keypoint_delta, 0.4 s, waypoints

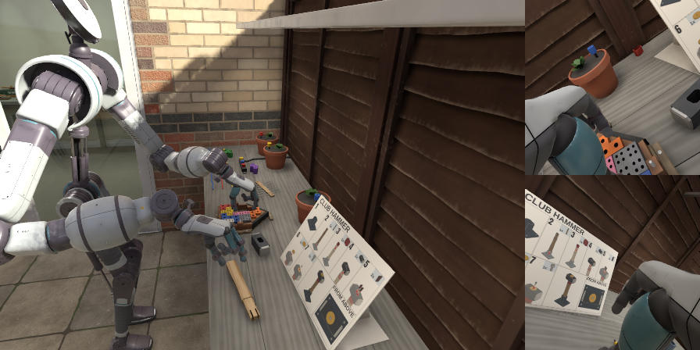R -83 622 739, 42 88 -20, 83 -46 -30, 36, tips 22 19 153, 22 96 155, 8 54 93. L -67 713 1191, 2 100 0, -99 2 -17, 40, tips 22 -16 153, 22 -100 155, 9 -54 93. Base. Camera 1571, 1 42 91, 100 -2 0

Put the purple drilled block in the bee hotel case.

R500500500496502502503498499t500500500m500500500 L496402563508505504523496502t500505500i500495500m500500500 B500500500
